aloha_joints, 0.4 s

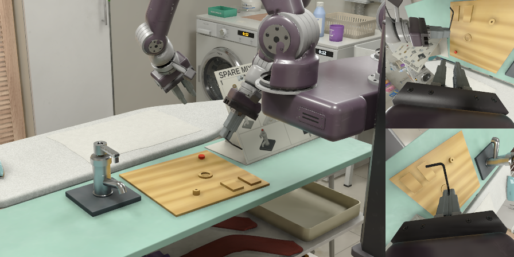R joints -24 28 72 60 92 26 -42, 404 72 1003, 11 53 -84, 34 78 53, 3. L joints 20 21 44 90 60 45 -79, 438 184 1130, 18 -59 -79, 18 81 -56, 21. Torso joints 935. Base. Camera -834 1079 1621, 76 -55 -35, -58 -81 0
[0.356, 0.370, 0.773, 1.579, 1.047, 0.785, -1.378, 0.22, -0.422, 0.494, 1.257, 1.051, 1.613, 0.452, -0.735, 0.04, 0.935, 0.000, 0.000, 0.000]

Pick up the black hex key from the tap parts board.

[0.296, 0.353, 0.861, 1.586, 1.231, 0.806, -1.493, 0.22, -0.328, 0.534, 1.181, 1.114, 1.726, 0.615, -0.416, 0.00, 0.935, 0.000, 0.000, 0.000]
